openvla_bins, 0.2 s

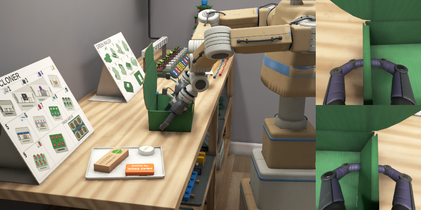R 35 13 1962, -57 75 34, 14 -32 94, 26, tips 0 -25 130, 0 17 128. L 11 86 1740, -59 74 31, 12 -30 95, 4, tips 0 10 129, 0 -11 129. Base. Camera 1409, 0 -96 -29

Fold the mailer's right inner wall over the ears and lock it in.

128 128 128 128 128 128 19 128 131 127 128 125 127 128 128 128 128 128 128 0 128 128 128 128 128 128 128 128 128
